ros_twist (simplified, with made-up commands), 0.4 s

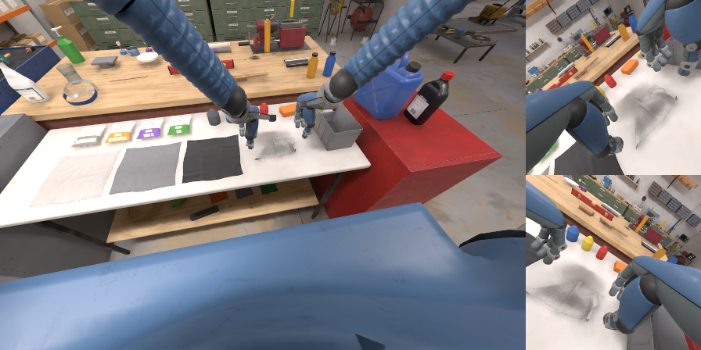R 700 -324 932, 0 0 -100, 100 0 0, 49, tips 26 38 198, 37 112 200, 7 112 199, -22 113 194. L 696 -80 913, 0 1 -100, -97 25 0, 45, tips 27 -40 198, 37 -111 199, 8 -111 199, -22 -112 194. Camera 94 -18 1473, 57 -11 -81, -19 -98 0

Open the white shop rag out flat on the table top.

right_twist: {linear: {x: 0.000, y: 0.000, z: 0.000}, angular: {x: 0.00, y: 0.00, z: 0.00}}
right_gripper: {position: 0.049}
right_thumb: {thumb_x: 0.000, thumb_y: 0.000, thumb_z: 0.000}
right_index: {index_x: 0.000, index_y: 0.000, index_z: 0.000}
right_middle: {middle_x: 0.000, middle_y: 0.000, middle_z: 0.000}
right_ring: {ring_x: 0.000, ring_y: 0.000, ring_z: 0.000}
left_twist: {linear: {x: -0.011, y: -0.036, z: -0.049}, angular: {x: -0.01, y: 0.00, z: -0.67}}
left_gripper: {position: 0.043}
left_thumb: {thumb_x: -0.001, thumb_y: -0.003, thumb_z: 0.000}
left_index: {index_x: 0.000, index_y: 0.000, index_z: 0.000}
left_middle: {middle_x: -0.001, middle_y: 0.003, middle_z: 0.000}
left_ring: {ring_x: 0.000, ring_y: 0.004, ring_z: 0.000}
